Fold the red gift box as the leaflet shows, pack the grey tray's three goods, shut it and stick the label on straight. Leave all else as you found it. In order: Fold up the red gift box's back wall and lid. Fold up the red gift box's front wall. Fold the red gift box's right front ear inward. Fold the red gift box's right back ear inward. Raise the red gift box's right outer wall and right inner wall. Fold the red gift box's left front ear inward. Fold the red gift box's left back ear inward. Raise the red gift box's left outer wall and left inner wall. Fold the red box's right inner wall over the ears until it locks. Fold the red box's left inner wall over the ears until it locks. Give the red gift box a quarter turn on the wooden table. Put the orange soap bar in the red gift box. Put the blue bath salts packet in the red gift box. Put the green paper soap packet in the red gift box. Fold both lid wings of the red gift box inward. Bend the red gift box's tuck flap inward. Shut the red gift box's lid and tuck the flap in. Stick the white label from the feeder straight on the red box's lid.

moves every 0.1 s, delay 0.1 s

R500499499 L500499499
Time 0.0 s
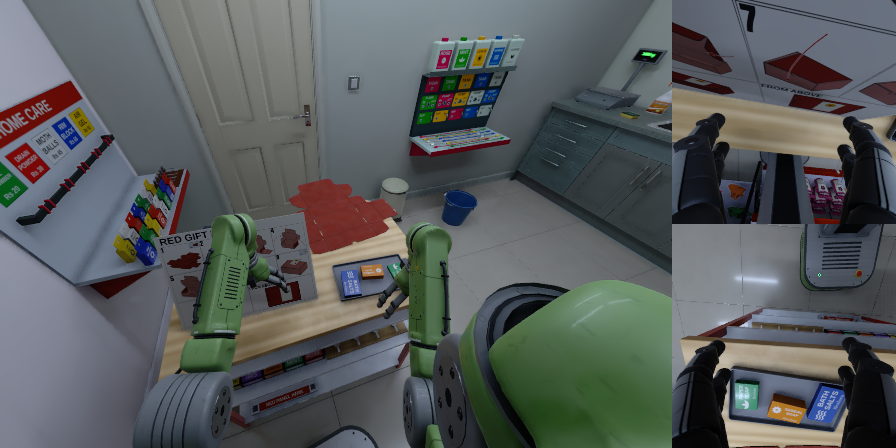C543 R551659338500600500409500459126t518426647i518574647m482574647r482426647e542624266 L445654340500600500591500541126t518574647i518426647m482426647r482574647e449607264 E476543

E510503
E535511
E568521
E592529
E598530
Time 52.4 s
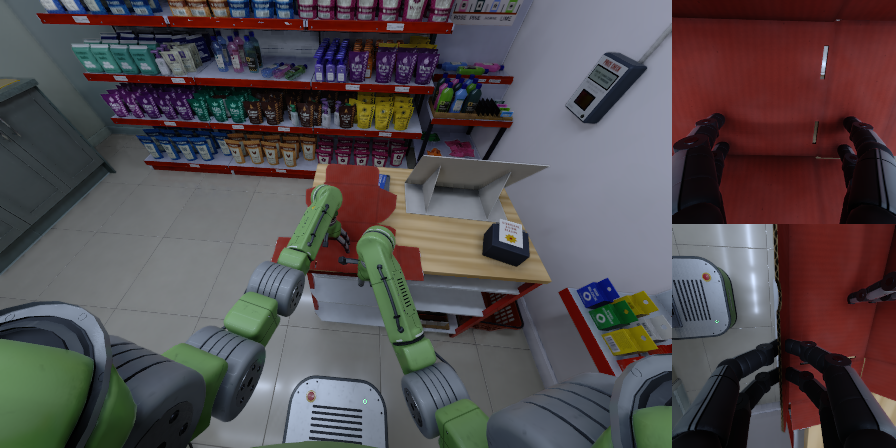C552 R526678336502598518508482598000t518494646i518507646m482506646r482494646e547635253 L493689372500600500400500509126t518574646i518426646m482426646r482574646e470618299 E505552

Lt500499501
hold
Rt500520488i500474484m500473484r500527483
Rt500507497i500490496m500490496r500510496
Rt500499500i500501500m500501500r500499500
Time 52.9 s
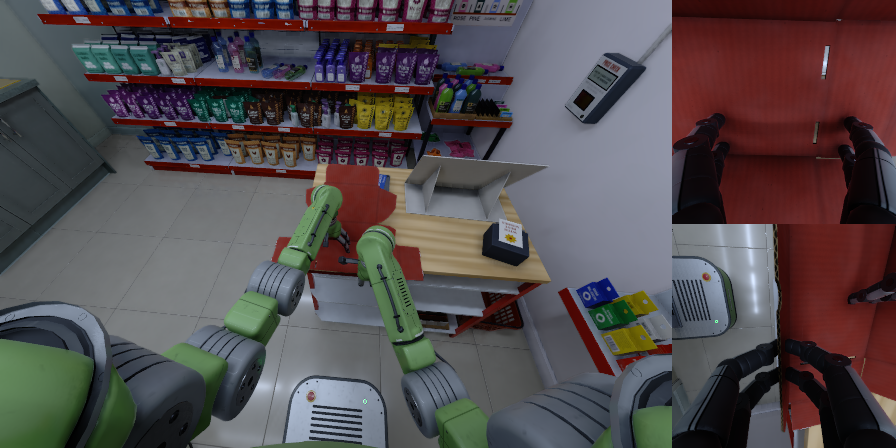C552 R526678336502598518508482598000t518493647i518507646m482507646r482493646e547635254 L494689373500600500400500509126t518575646i518426646m482426646r482575646e470618299 E505552

Rt500499500i500501500m500501500r500499500 Lt500498501m500499500r500498501
Rt500499499i500501499m500501499r500499499
Rt500498499i500501499m500501499r500499499
Rt500494500i500505500m500505500r500495500
Rt500488500i500512500m500512500r500488500
Rt500485501i500516501m500516501r500484501 Lr500498501
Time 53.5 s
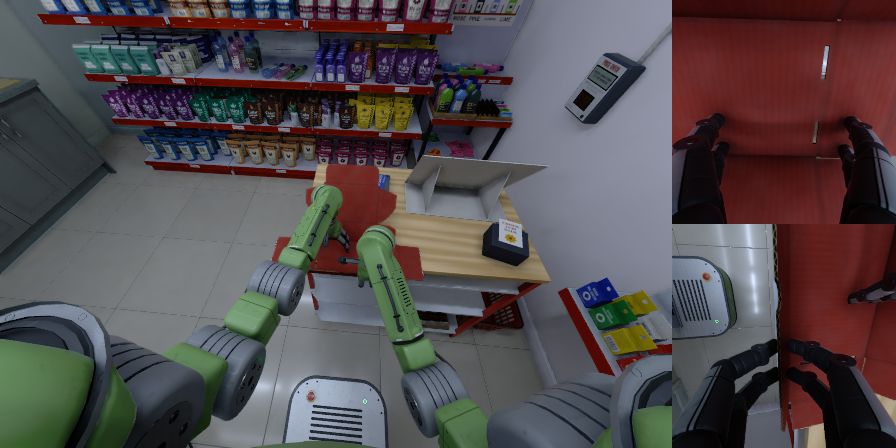C552 R526678336502598518508482598008t518488646i518512646m482511646r482489646e547635254 L494689373500600500400500509126t518574647i518426646m482426647r482574646e470618300 E505552

Rt500486500i500515500m500515500r500485500
Ri500509500m500510500 Lt500498500
Ri500505500m500505500r500495500
hold
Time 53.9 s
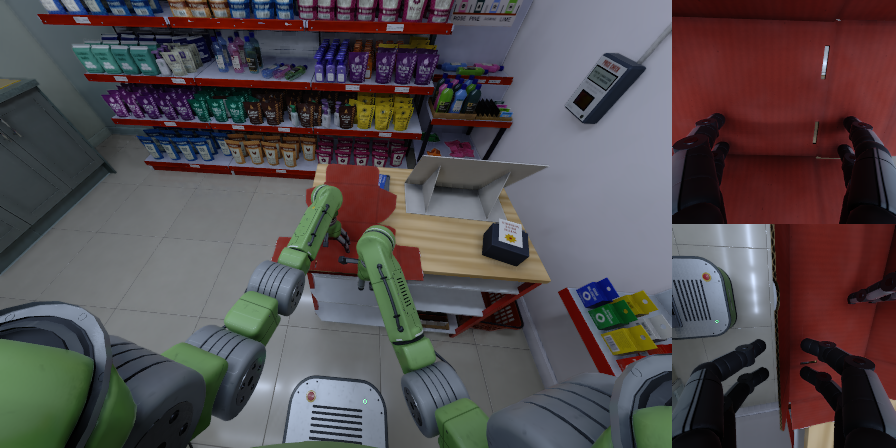C552 R526678336502598518508482598039t518472647i518527646m482527646r482473646e547635254 L493689373500600500400500509126t518574646i518426646m482426647r482574647e470618300 E505552

Lt500498501
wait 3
Lt500497501
R500496498
R500474489 Li500501501
R499454481 Lr500498501
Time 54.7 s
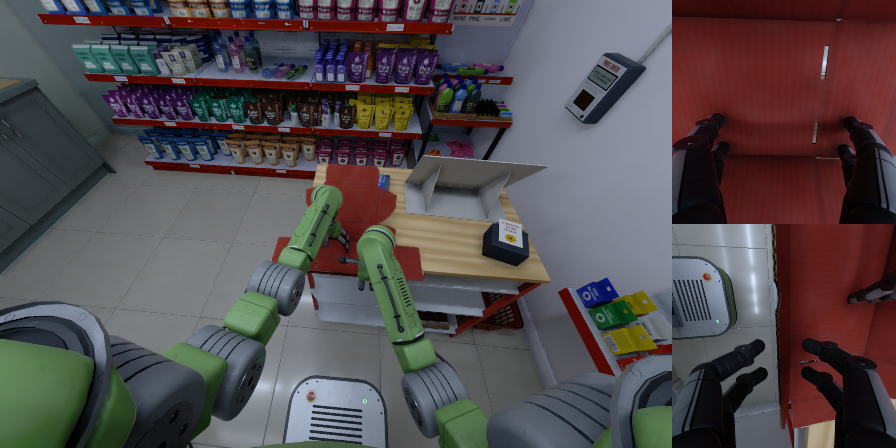C552 R526677336502598518508482598041t518472647i518528646m482528646r482472647e547635254 L493689373500600500400500509126t519574646i518426646m482426647r482574647e470618299 E505552

R499462486
R500485494 Lm500501500
L500507498
hold
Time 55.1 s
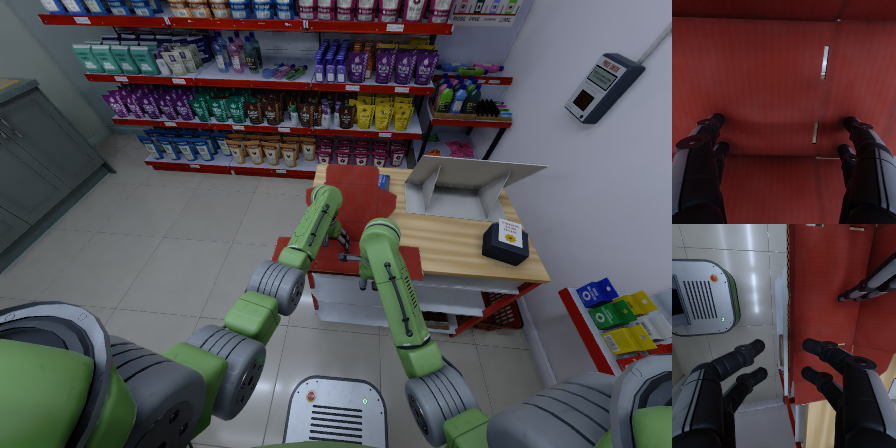C552 R525665331502598518508482598041t518472647i518528646m482528646r482472647e547631252 L494688373500600501400500509126t518574646i518426647m482426646r482574647e470618300 E505552

Lr500497501
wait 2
R500500501 Li500501500
hold
Lm500500501
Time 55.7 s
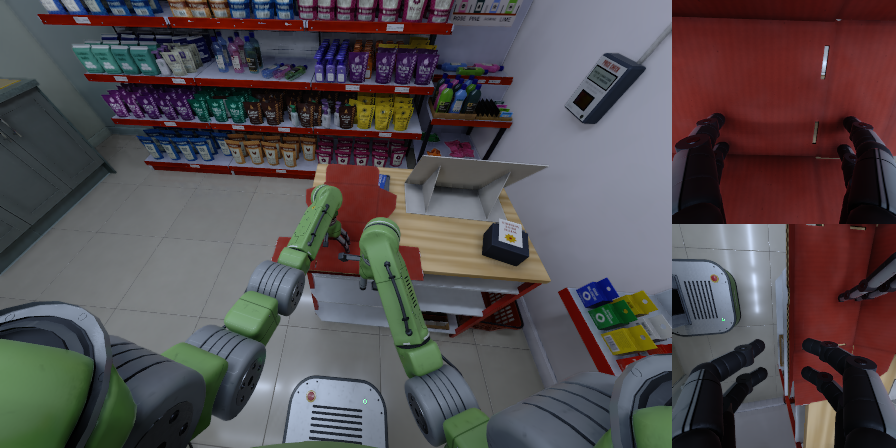C552 R525665331502598518508482598041t518472647i518528646m482528646r482472647e547631252 L493689373500600500400500508126t519574646i518426647m482426646r482574647e470618300 E505552

hold
hold
R512499509499500508500
R526500519498500517500
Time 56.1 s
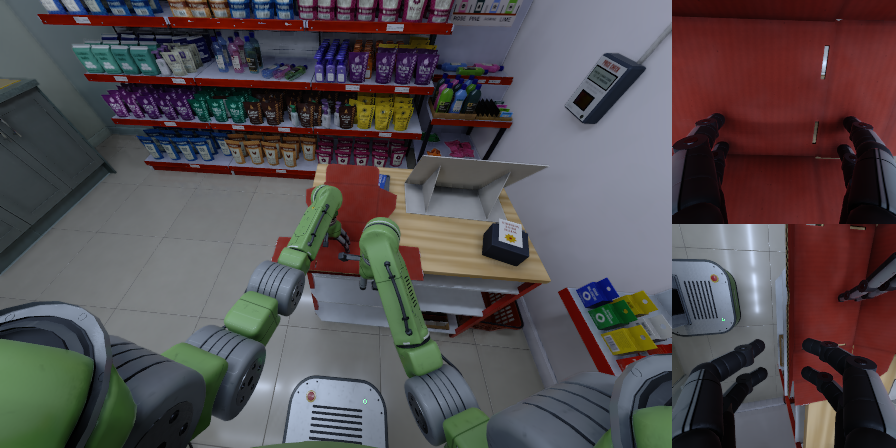C552 R526665332501598517508483598041t518472647i518528646m482528646r482472647e547631252 L494688373500600501400500508126t518574646i518426646m482425647r482574647e470618300 E504552

R543502528498500525500e515502519 Lt500498502
R554505529498501530500e523500525 Li500502501m500501500
R561509521498501532500e529498523
R563515508498501530500e533497520 Lm500501500
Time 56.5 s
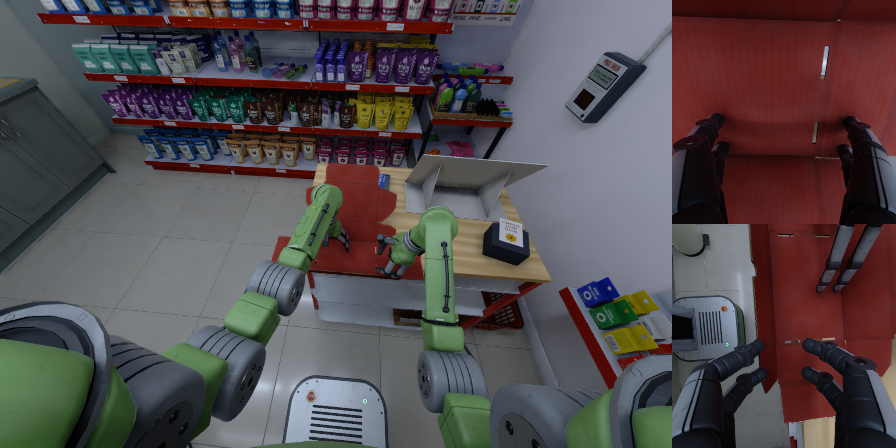C552 R543665342464592514514491599041t518472647i518528646m482528646r482472647e553630260 L493688373500600501400500508126t518574647i518426646m482426647r482574647e470618299 E505552

R557526495499501526500 Lm500501500r500498501
R545534487499501521500 Lt499497500
R522536484499501514500
R501532485499500508500
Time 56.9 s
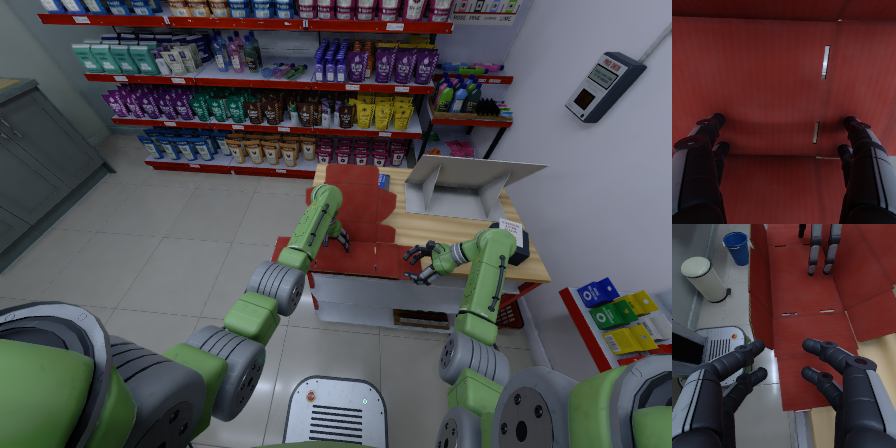C552 R563676340434574512517499599041t518472647i518528646m482528646r482472647e565630266 L493688373500600500400500508126t518574647i518426647m482426647r482574647e469618299 E505552

R480520492500500504500 Lt500497501
R469508500
R472501511 Lr500497501
R482499520
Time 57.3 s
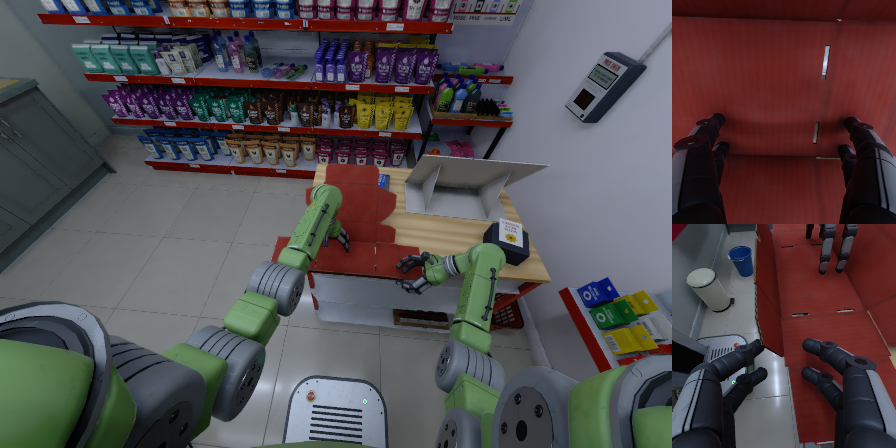C552 R555683338430570512517500599041t518472647i518528646m482528646r482472647e564634263 L493688373500600501400500508126t518574646i518426647m482426646r482574647e470618299 E504552

R491499528
R493498533500499500500
R487497533500494499500 Lt500496501
R477496528500489497500t500502500 Lr500497501
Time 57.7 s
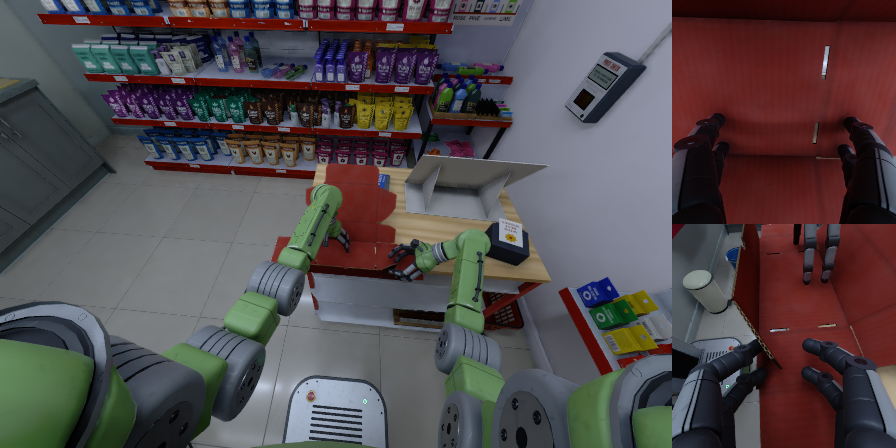C552 R551683350430570510515500599043t518470647i518528646m482528646r482472647e565632271 L493688373500600501400500508126t518574646i518426647m482426646r482574646e469618299 E505552

R470497521500485493500
R467498513501483489500t500503500
R468499504501482487500
R471500498502483487500t500502499 Lt500496502
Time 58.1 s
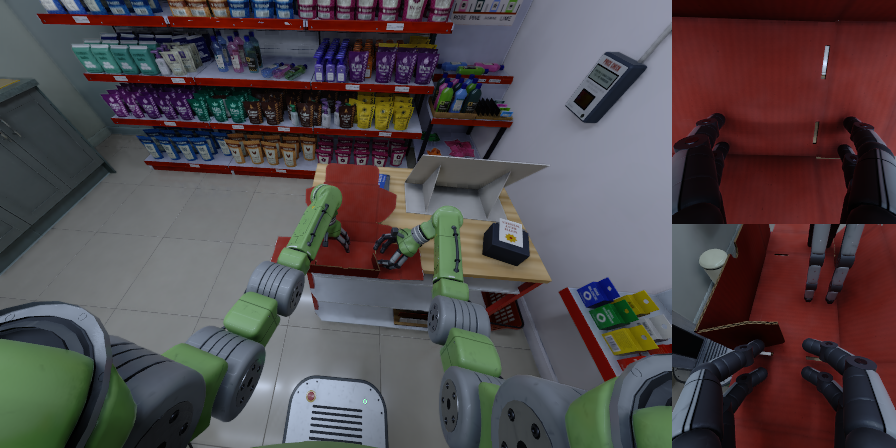C552 R539682357437578495492500600041t518472647i518528646m482528646r482472647e562626284 L493688372500600500400500508126t518574646i518426647m482426646r482574646e469618299 E505552

R478500496502487490500
R485500495501491493500 Lm500501501
R492500497500495496500 Lr500497501
R497500499500498499500t501499501
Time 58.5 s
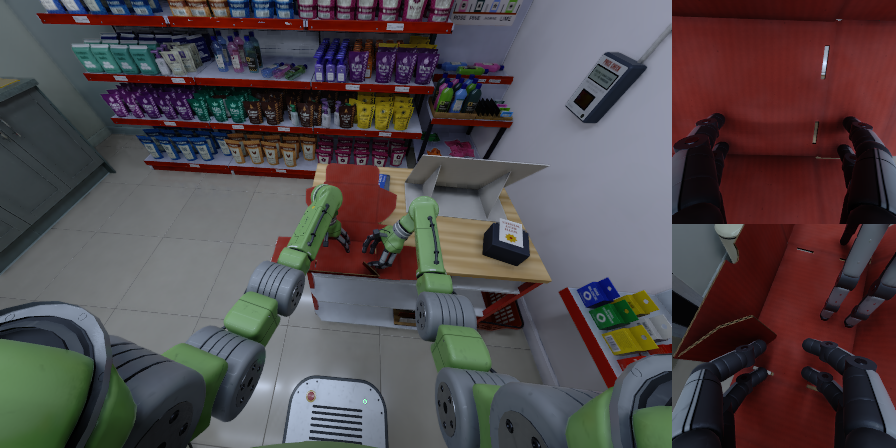C552 R532682355450586487475500597039t518473646i518528646m482528646r482472647e556625287 L493688372500600500400500508126t518574647i518426647m482426647r482574646e470618299 E505552

hold
Rt500498501
hold
R502499499
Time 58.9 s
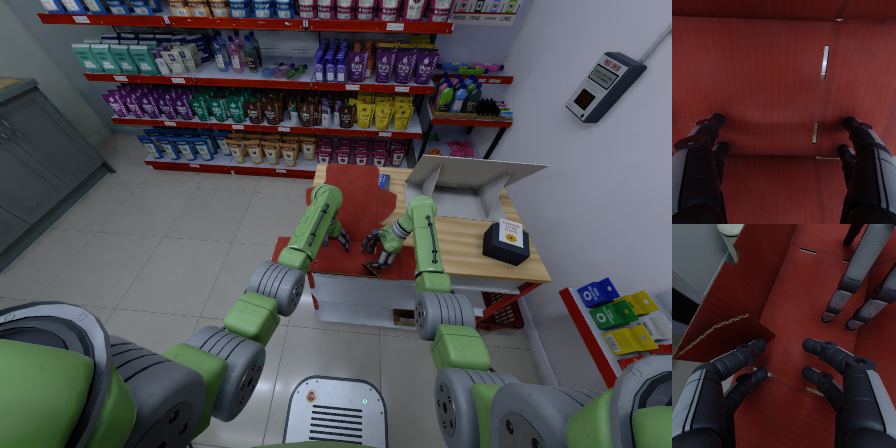C552 R531682355450586486474500597040t519473647i518528646m482528646r482472647e555625287 L493688372500600501400500508126t518574647i518426647m482426647r482574646e470618299 E505552

R514494500t500498500
R529491502500503501500 Lm500502500
R542494509501511504500
R549500515501520507500
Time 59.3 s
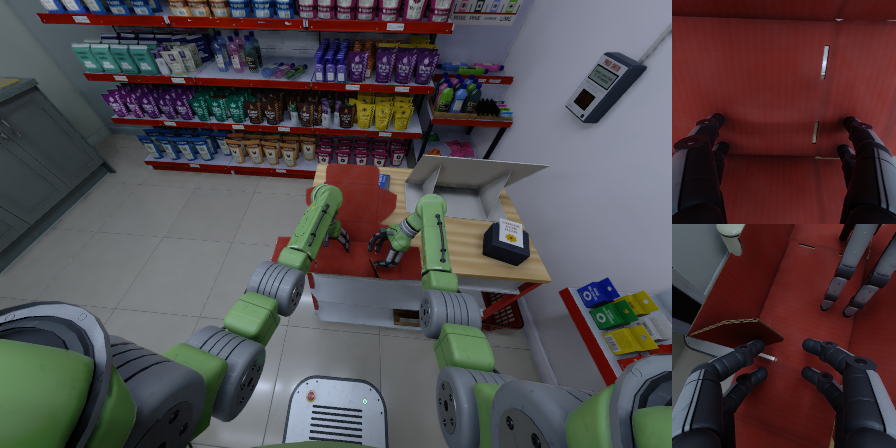C552 R539680356449585488477500597042t518471647i518528646m482528646r482472647e558624287 L494688372500600501400500508126t518574647i518426647m482426646r482574646e470618299 E505552

R551505521501528509500t500501500 Lm500502501
R549508526501532510500 Lt501497501
R540508534501533510500
R528506540502531509500
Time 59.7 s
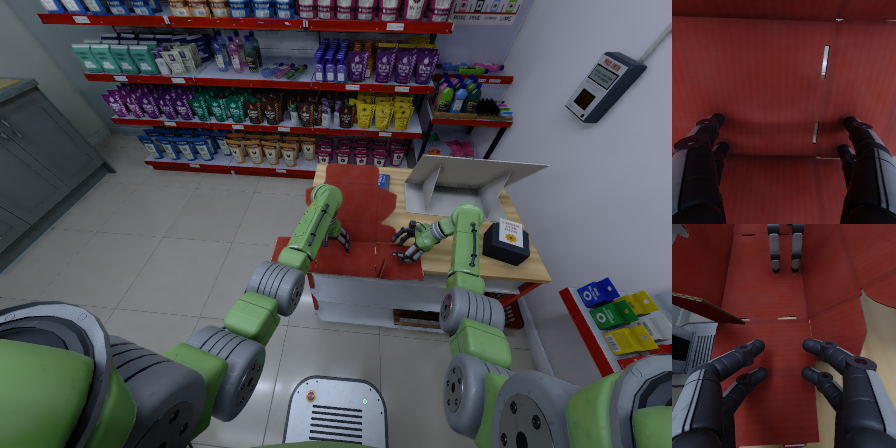C552 R559682366438577512517498599041t519472647i518529646m482528646r482472647e569623287 L493688372500600500400500508126t519574647i518426647m482426646r482574646e469618299 E505552

R509503538502525507500 Lr500497502
R491502531501518504500
R474501519501510502500 Lr500497502
R467500506 Lt500496502
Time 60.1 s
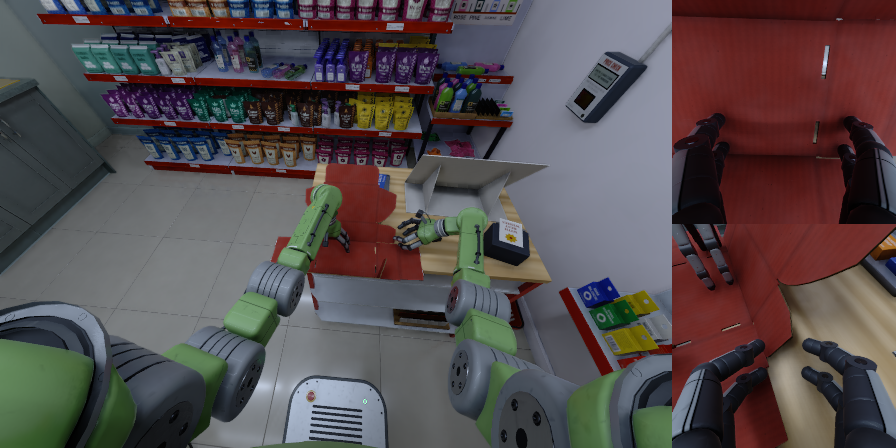C552 R562683381438571533547501588041t519472647i518529646m482528646r482472647e572622290 L493688372500600500400500509126t519574646i518426647m482426647r482574647e469618299 E505552

R471500491e484517484 Le500501500
R482499482500499500500 Lt499496501
R491498474500495500500 Lr500497501
R495496470500489500500 Lm500502501
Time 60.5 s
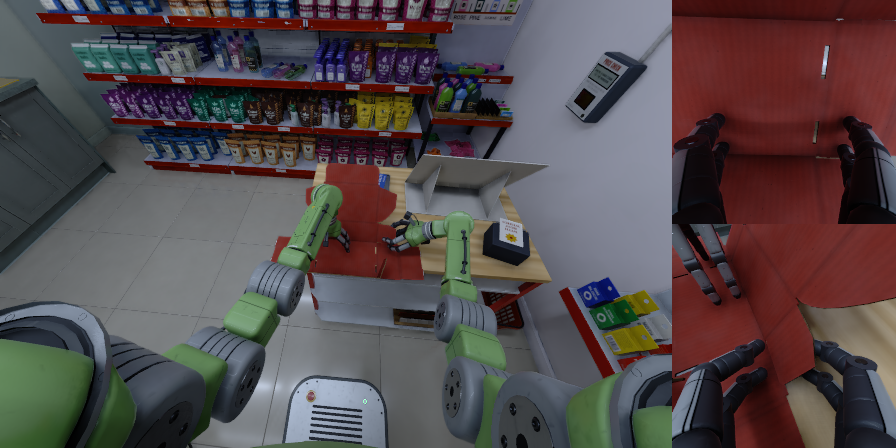C552 R552683377438571533547500588042t519472647i518530646m482528646r482472647e567628285 L493688372500600501400500508126t519574647i518426647m482426646r482574647e470618299 E505552

R494494473500482500500i500498500
R490493480500478500500
R484491488499480498500i500496500 Lr500497501
R478492493498486495500i500495500
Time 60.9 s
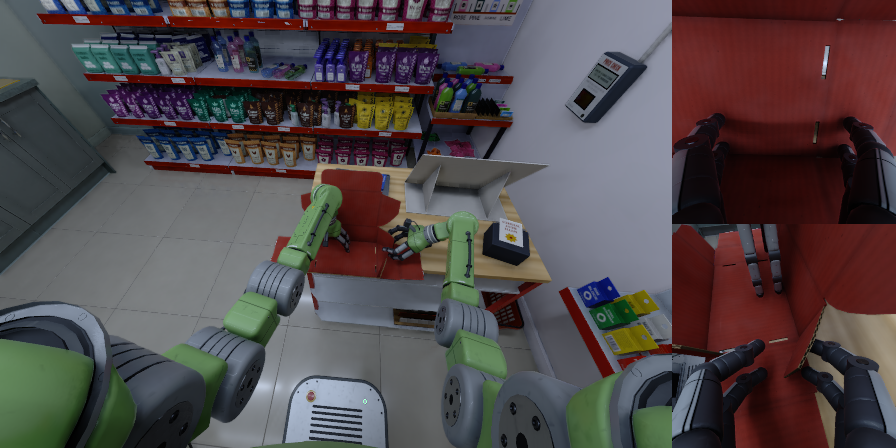C552 R549680366432571518524499597044t519472647i518531647m482528646r482472647e566628282 L493688372500600501400500508126t518574646i518426647m482426647r482574647e469618299 E505552

R472495496497499492500i500495500 Lt500497502
R470499499497510489500 Lr500496501
R472502501497517489500i500496499
R476502505497517490500
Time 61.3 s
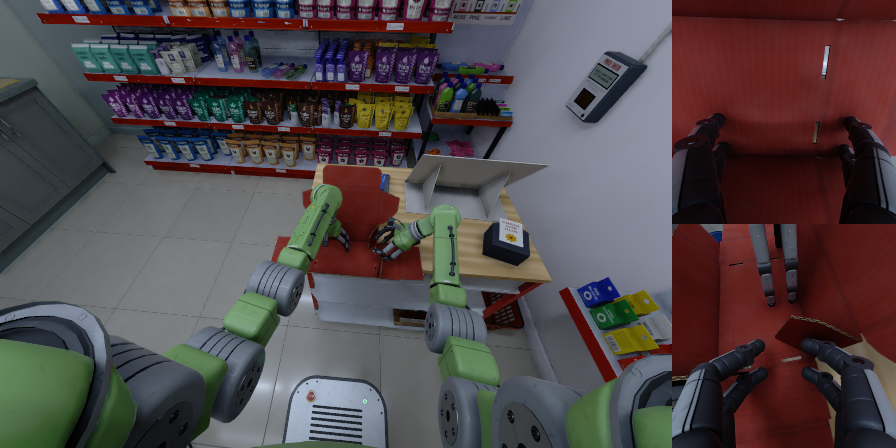C552 R538679365442580516527500596039t519472647i518527647m482528646r482472647e560628281 L493688372500600501400500508126t518574647i518426647m482426647r482574647e469618299 E504552

R482503506498514493500i500500499
R487503506499511495500i500501500 Lr500497501
R494502503499506498500i500502501r500499500 Lt500497501
Ri500503501
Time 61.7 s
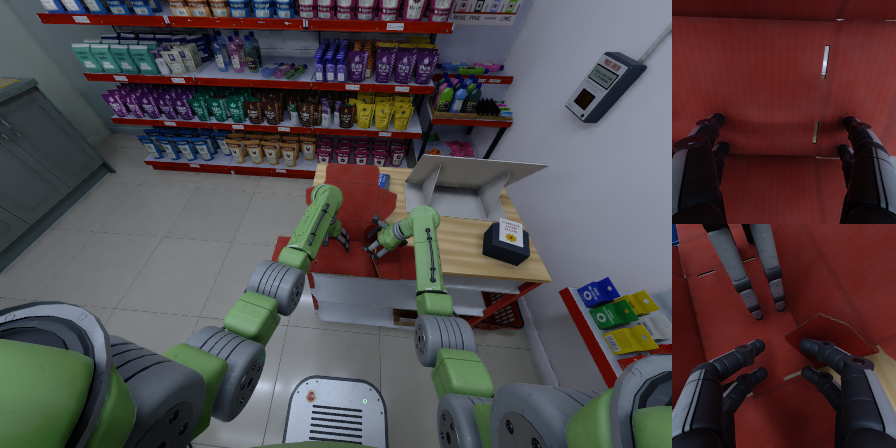C552 R532680367454586523545500589038t519472647i518525646m482528646r482472647e555630276 L493688372500600500400500508126t518574647i518426647m482426647r482574646e470617299 E505552

hold
Ri500503501
Lt500498501
Lt500498500
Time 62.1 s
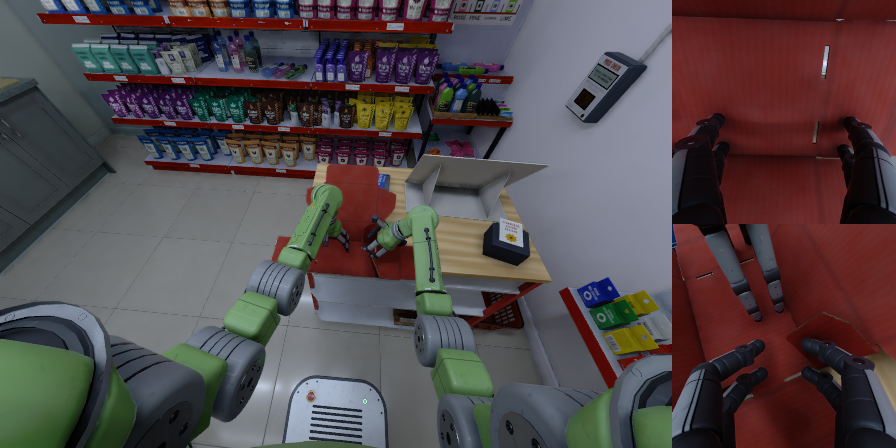C552 R532680367454586523545500589040t519472647i518527647m482528646r482472647e554630276 L493688372500600500400500508126t518574647i518426647m482426647r482574646e470617299 E505552

Ri500502500
R499501500i500502500
hold
Ri500502500
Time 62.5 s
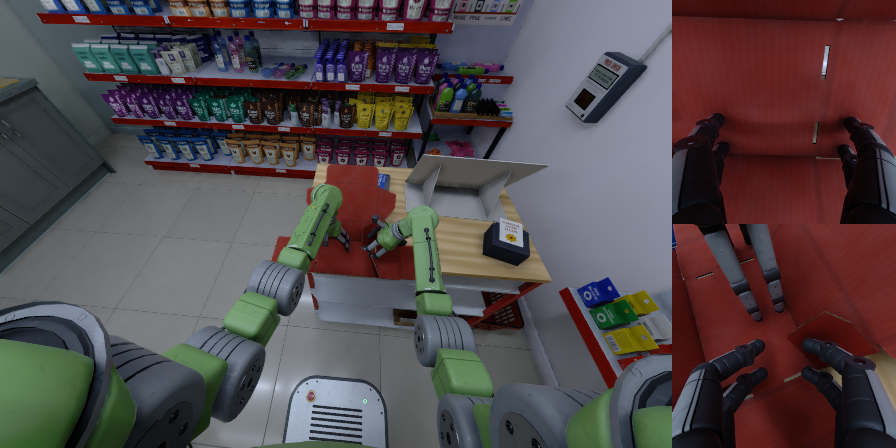C552 R532680367454586523545500589041t519472647i518528647m482528646r482472647e554630276 L493688372500600501400500508126t518574646i518426647m482426647r482574646e470618299 E505552

Rr500498500
hold
R506494499
R517484498
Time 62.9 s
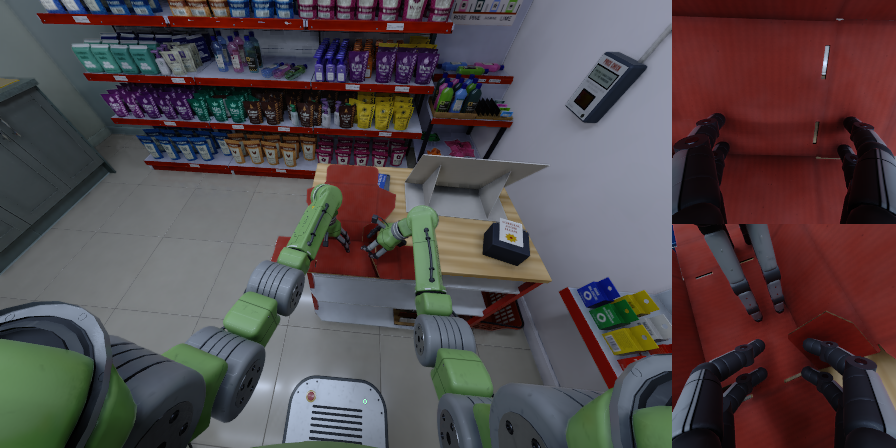C552 R532680367454586523545500589042t519472647i518529647m482528646r482472646e554630276 L493688372500600501400500508126t518574646i518426647m482426647r482574646e470618299 E505552

R528474496501498499500 Lt501498502
R535468493503494499500r500501500
R537472487507486497500i500499500r500501500 Lr500497502
R535482481512477496500 Lt500497501
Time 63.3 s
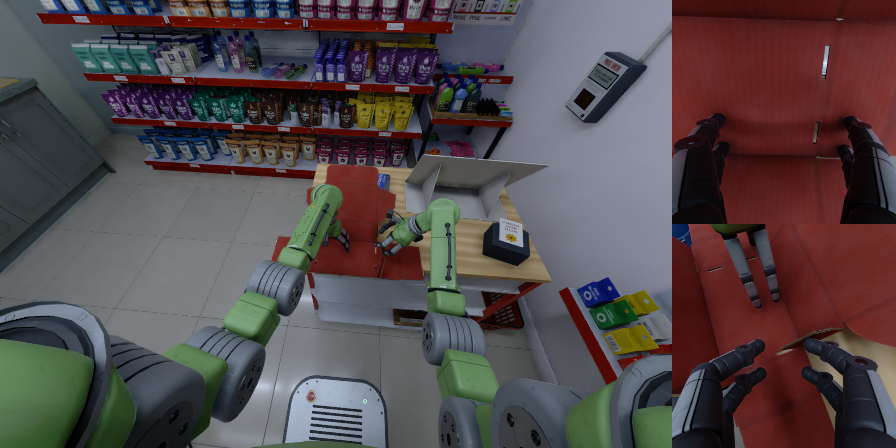C552 R544670365453585523540497592042t519472647i518530647m482528646r482471646e558628276 L493688372500600501400500508126t519574647i518426647m482426647r482574646e470618299 E505552

R532489477515471495500
R531491476516469494500
R530493477516469494500
R529496477515469494500 Lt500498500
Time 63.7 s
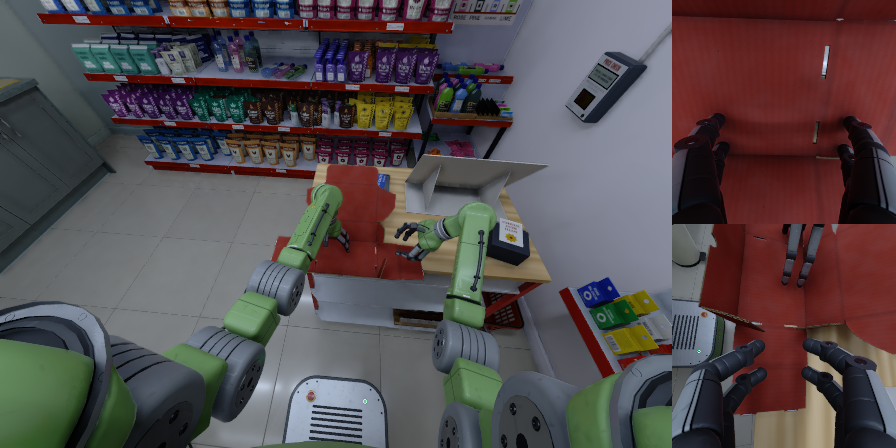C552 R558665356451584523500474597041t519472647i518529647m482528646r482471646e562628272 L493688373500600501400500508126t519574647i518426647m482426647r482574647e470617299 E505552

R527500478516469494500 Lm500501500
R525508479516468494500
R522518480516468494500
R519527483516469494500 Li500501500r500496501
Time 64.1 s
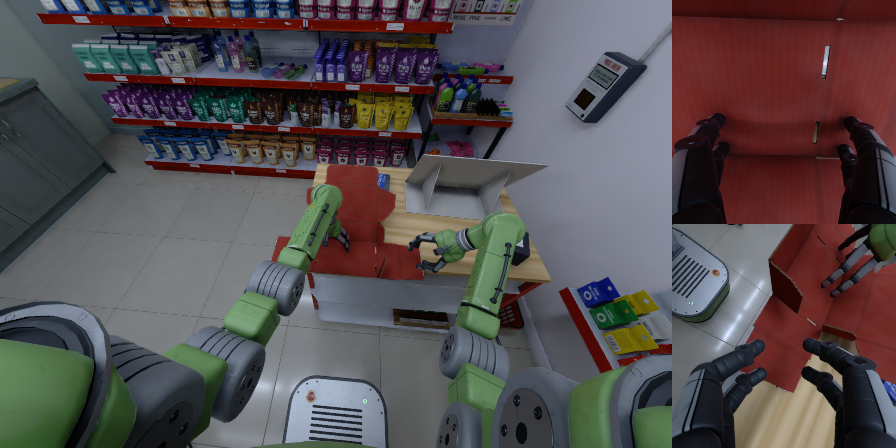C552 R569666347448583519457455578041t519472647i518529647m482528646r482471646e566629268 L493688373500600501400500508126t519574646i518426647m482426646r482574647e470618299 E505552

R516536485516469494500 Lt500498501m500501501
R513542486516469494500
R506540488514473495500 Lr500496501
R498533491512479497500
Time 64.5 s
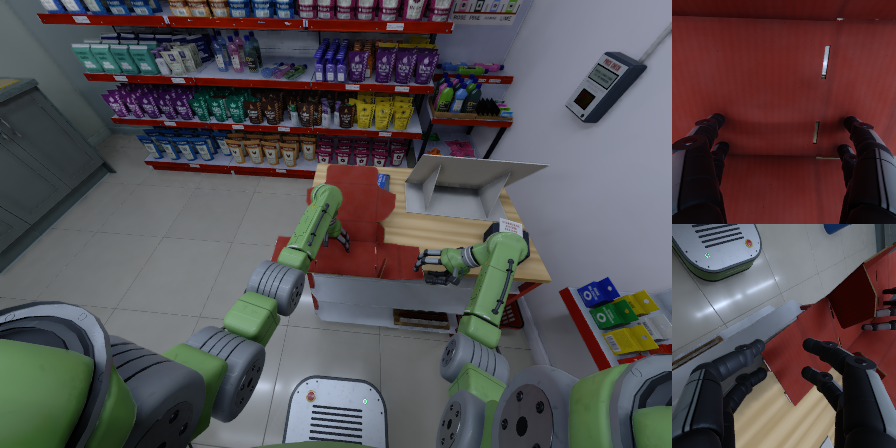C552 R575682340446583515426445540041t519472647i518529647m482528646r482471646e568635266 L493688373500600501400500508126t519574646i518426646m482426647r482574647e469618299 E505552

R486520495509486501500
R475508499506493505500 Lt500497501
R475488502
R483467501500500500500
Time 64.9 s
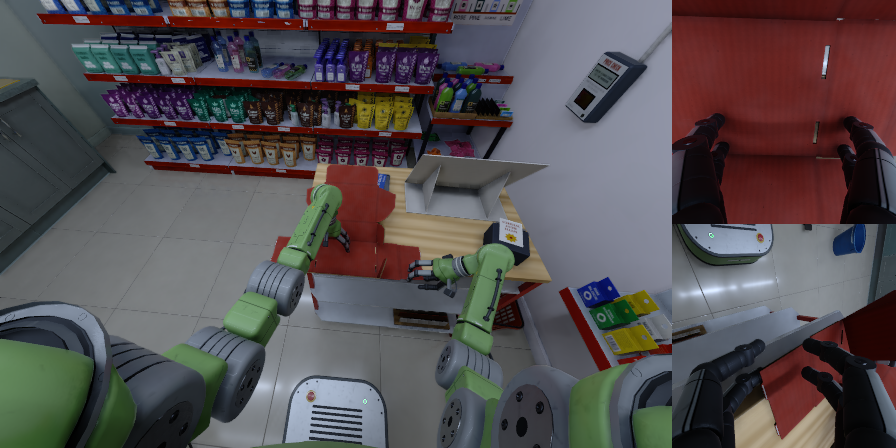C552 R569689339441579515423439520041t519472647i518529647m482528646r482471646e566638264 L493688373500600501400500508126t519574646i518426646m482426647r482574646e469618299 E505552

R487453501499500496500 Lt500497502
R484452502499500495500 Lt499496502i500502501
R477454503499500496500
R471457503498500496500r500502500
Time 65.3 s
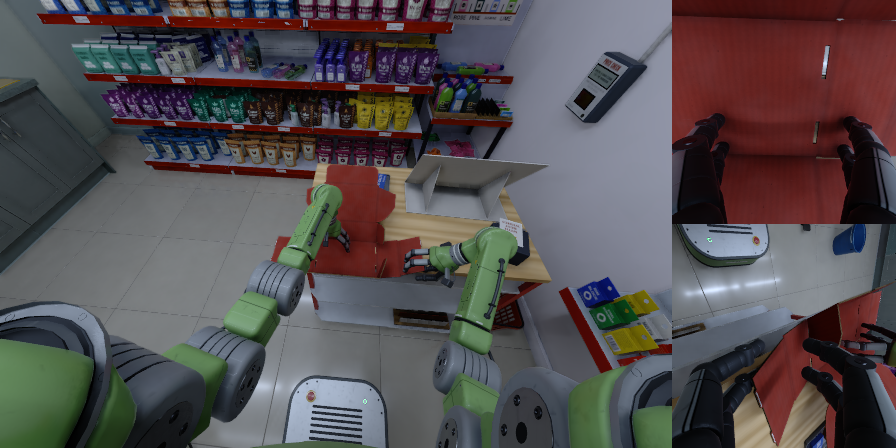C552 R562671339446583515420444521041t519472647i518529647m482528646r482470647e563635263 L493688373500600501400500508126t518574647i518426646m482426647r482574646e470618299 E505552

R465462503498500495500
R460469504498500495500
R456475504498499495500r500503499 Lm500502500
R453481505498499494500 Lt500497501
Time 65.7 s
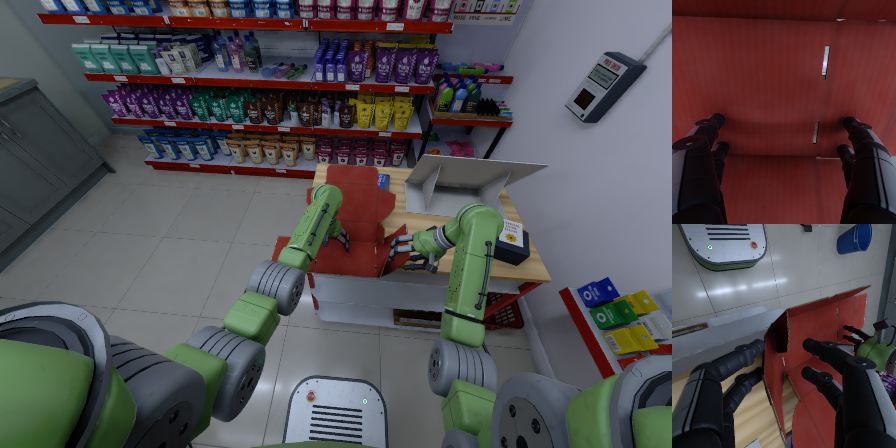C552 R548656341452587513416451523041t519472647i518529647m482528646r482470647e559629263 L493688373500600501400500508126t518574647i518426646m482426647r482574646e470617299 E505552

R451488505498500492500r500504499 Lr500497501
R450495505497500489500 Lr500497502
R462499503497500490500 Li500502502m500502501
R480500502
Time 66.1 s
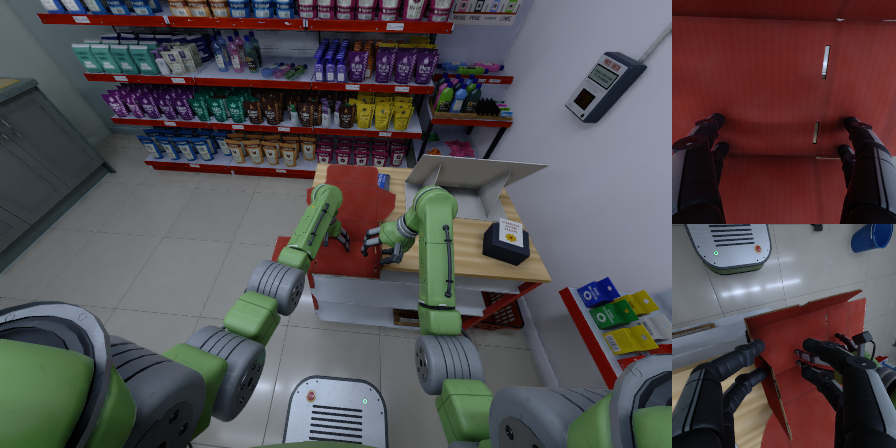C552 R528652342465593509410464524041t519472647i518529647m482528646r482471647e552626266 L493688373500600500400500508126t518574647i518426646m482426646r482574647e470617299 E504552

R493501501500500499500 Lt500497501
R497501500r500504500 Li500502501
R498500500
R497501500 Lm500502501
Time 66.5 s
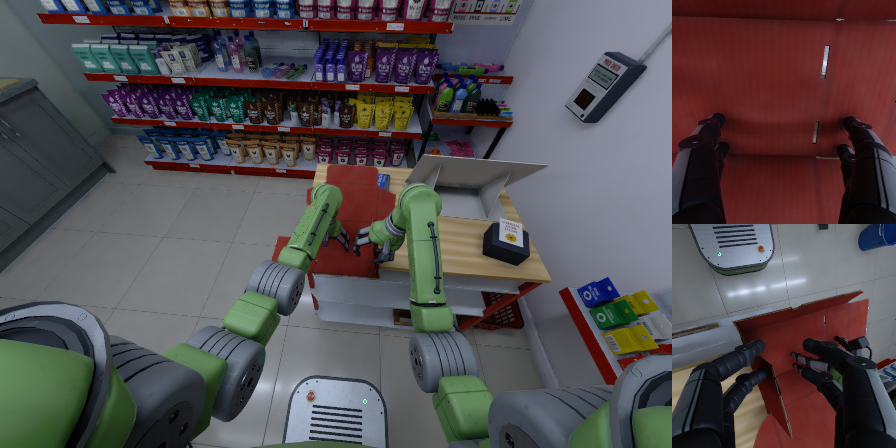C552 R525652343467594509409466524041t519472647i518529647m482528646r482472647e549625267 L493688373500600501400500508126t518574647i518426647m482426646r482574647e470617299 E505552

R496501501 Lt500498501r500497501
Li500502500
R514500499501500504500r500502499
R539499496502500510500 Lm500502501
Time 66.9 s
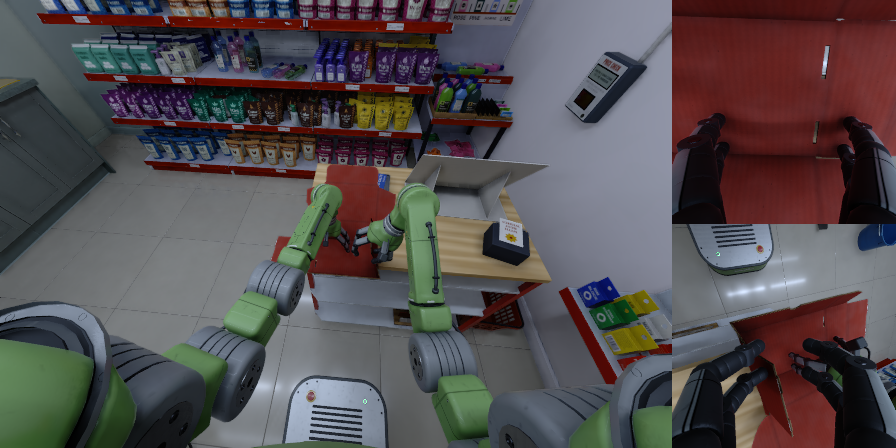C552 R524653343467594509409466524041t519472647i518529647m482528646r482472647e549625268 L494688373500600501400500508126t518574647i518426647m482426646r482574647e470617299 E504552

R558503494503500511500
R563510493502500508500
R560516494501500504500r500499500
R556517495r500498500 Lr500497500
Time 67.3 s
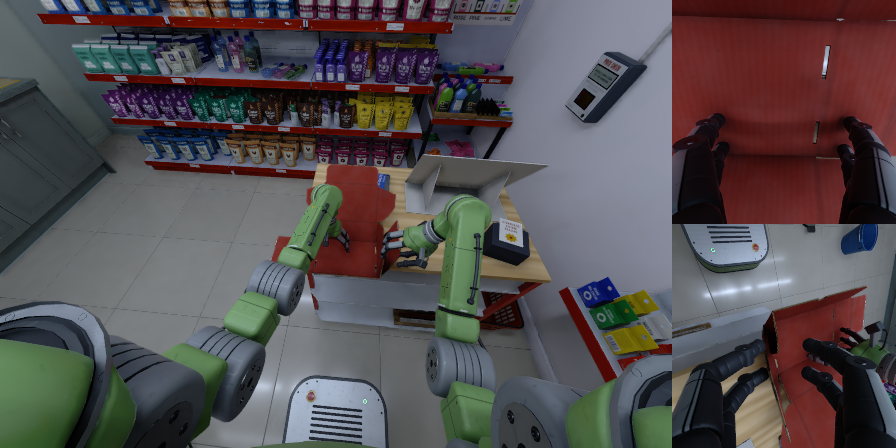C552 R547655341454588512415453523041t519472647i518529647m482528646r482474646e556626264 L493688373500600501400500508126t518574647i518426647m482426647r482574647e469617299 E504552

R548508495r500498501e514491503
R537494496e511481504 Le500504500
R523489498e507481503 Le500508499
R509495498 Lr500498501
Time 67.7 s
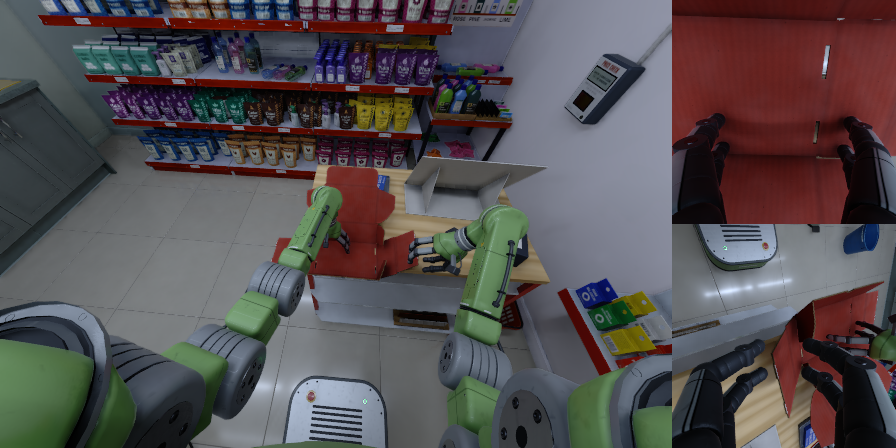C552 R566658339454588512415452523041t519472647i518529647m482528646r482472647e562624264 L493689373500600500400500508126t518574647i518426646m482426647r482574646e469619299 E505552

Li500501501r500498502
hold
hold
Lt500498500
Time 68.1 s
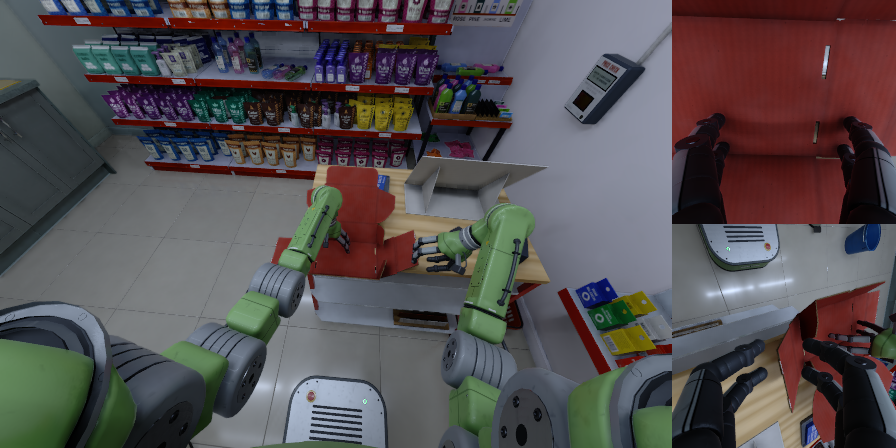C552 R567657339454588512415453523041t519472647i518529647m482528646r482472647e563622265 L493689373500600501400500508126t518574647i518426647m482426647r482574647e470620299 E505552

R499499500
R498499501
R498499501
Li500501500
Lm500501501
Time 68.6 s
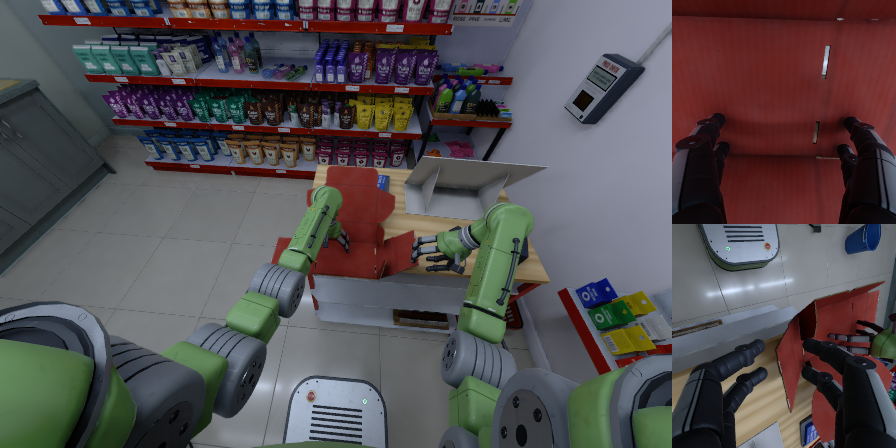C552 R567657339454588512415453523041t519472647i518529647m482528646r482472647e563622265 L493689373500600501400500508126t518574646i518426647m482426647r482574647e470620299 E505552

Lt501498501
R497499501500499498500r500501500 L499503497t500495501i500504500m500504500r500496500
R487496507499497493500t500504499i500494499m500494499r500507498 L499491495t500490501i500509500m500509500r500491500
R474494515498496488500t500502500i500498500m500498500r500501500 L497477493499499500500t500487501i500513501m500512500r500488500
R461499523497494482500t500504499i500494499m500494499r500506499 L491466491498494498500t500490500i500512500m500511500r500489500
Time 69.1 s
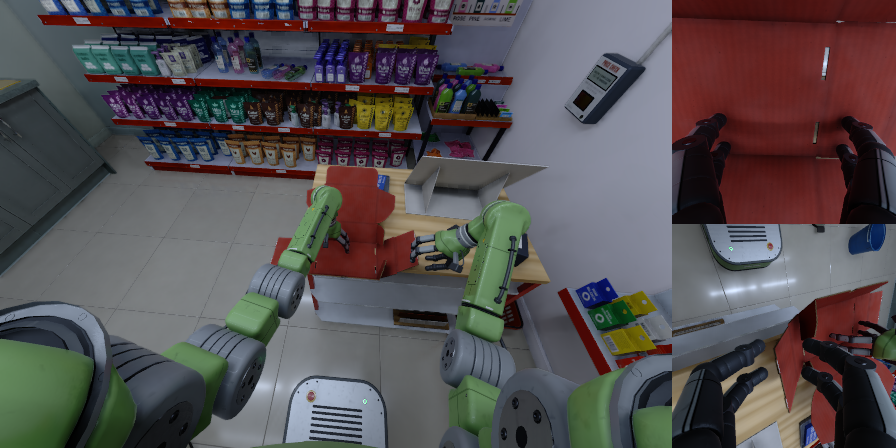C552 R565656340458590511413456522039t519473646i518528646m482527646r482473647e562622265 L493688371500600500400500508124t519569647i518430647m482430647r482570647e469620298 E505552

R453508528496492478500t500499501i500501501m500501501r500498501 L481468486495487495500t500493499i500511499m500510499r500490499
R451515530496492478500t500499500i500501500 L469482482491479492500t500495499i500511499m500511499r500490499
R451521529497493480500 L461496481487473489500t500495500i500511500m500511500r500489500
R453527525498495485500i500501500 L457504480486469488500t500494500i500513500m500512500r500488500
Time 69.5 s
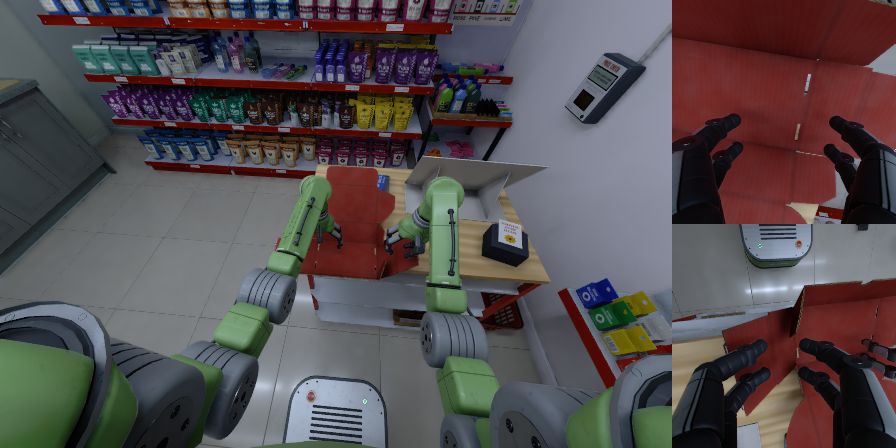C552 R548660351484599502402484514036t519474647i518525647m482525647r482475647e553621276 L487677366507600495401506491096t519558647i518445646m482445647r482555647e464618294 E504552

R455533520499496490500m500501500 L457505480486468488500t500493500i500513500m500513500r500488500
R458538514500498495500 L458505479487469488500t500492500i500512500m500512500r500488500
R463541510 L460504478487470488500t500491500i500512500m500512500r500488500
R474542506 L464505478487470488500t500491500i500511500m500512500r500488500
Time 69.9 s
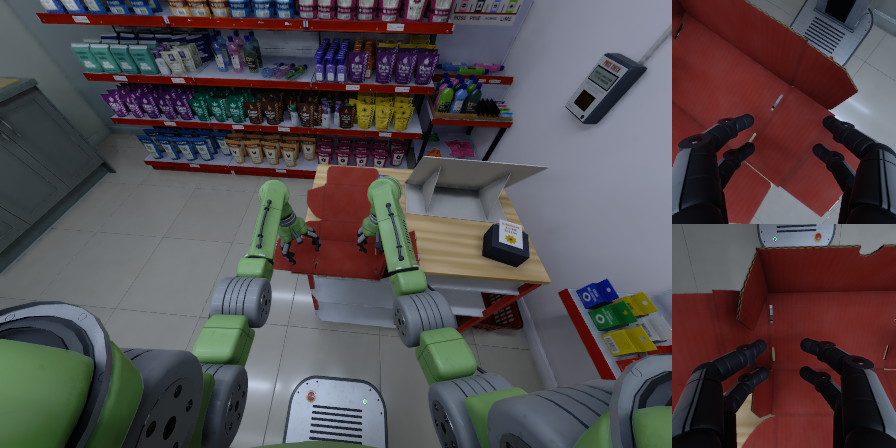C552 R530673359500600498400501508037t519474646i518526646m482526647r482474647e543623285 L471679358529594484417517447074t519549647i518460646m482459646r482542647e453618289 E505552

R486539503 L469506480487470488500t500491500i500505500m500505500r500495500
R496529500 L474507482486469489500t500490500i500505500m500505500r500495500
R500518499 L478507483486470489500t500488500m500503500r500496500
R502511498 L482507483487470489500t500494499i500510498m500510498r500490498
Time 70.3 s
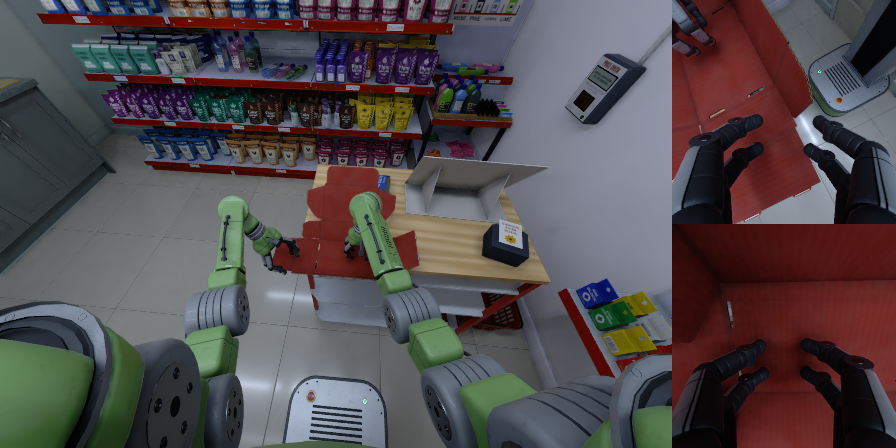C552 R523688362501600499400501508037t519474646i518526647m482527647r482474647e540626287 L458681350552584486451515414053t519538647i518469646m482468647r482532647e444617284 E505552

R502511498 L485507484488471489500t500485496i500525492m500526492r500474492
R502511498 L489507488490475491500t500497500i500499500m500499500r500501500
Re501498499 L493505492492482493500t500500501m500492502r500508502
Ri500501501 L497503497496491496500i500486504r500513504
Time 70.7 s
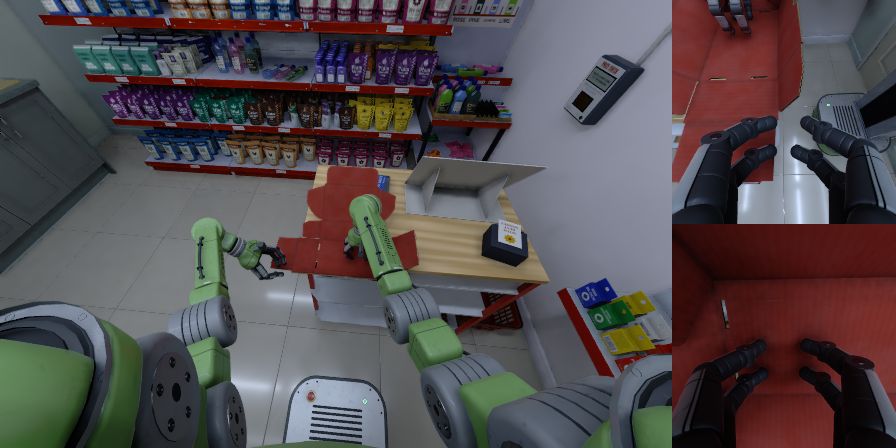C552 R522689364500600501400500508037t519473646i518526646m482525646r482473646e540626289 L451684345568573497492504400023t519524645i518485643m482485643r482515643e439619279 E505552

Rm500502501 L500501500499497499500
Rt500500501
Ri500502502m500503501
hold
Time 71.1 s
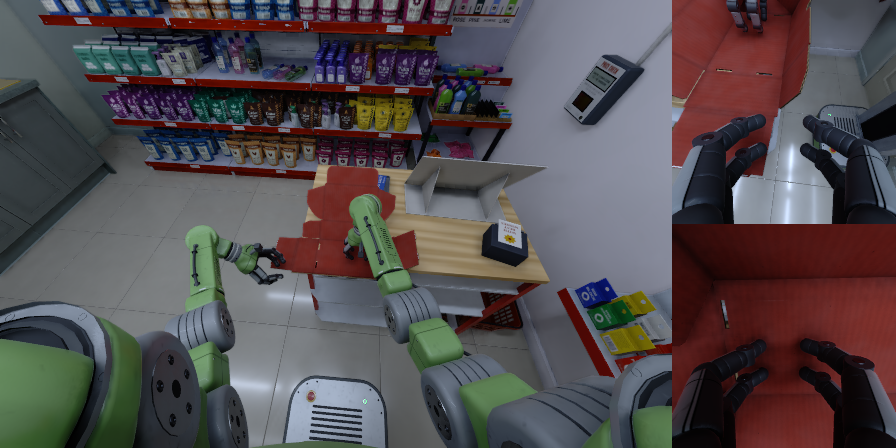C552 R522689364500600501400500508037t519473646i518526646m482525646r482473646e540626289 L450684344571571501501500400041t519528646i518472646m482472646r482528647e438619277 E505552

hold
Rm500503501 L501500501
L502501502
Rm500504501
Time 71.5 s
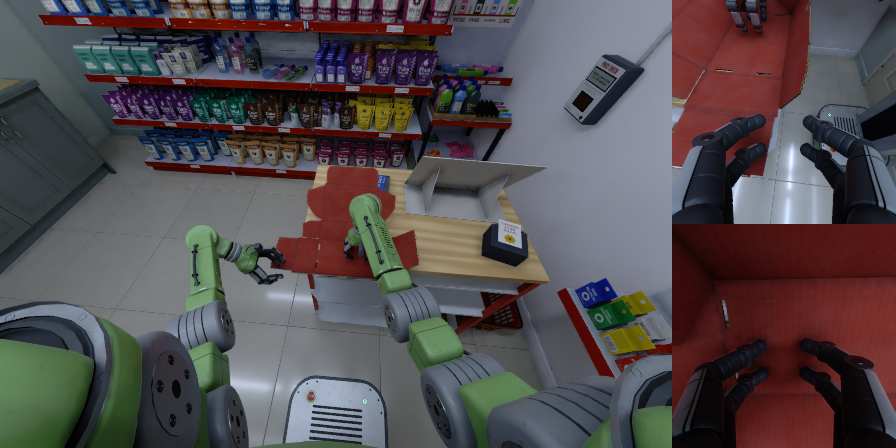C552 R522689364500600500400500508036t519474647i518526646m482526646r482473646e540625289 L450684344571571501500501400041t519528646i518472647m482472646r482528647e438619277 E505552

Ri500503502
hold
hold
Rm500504502 L509500500
L519500500
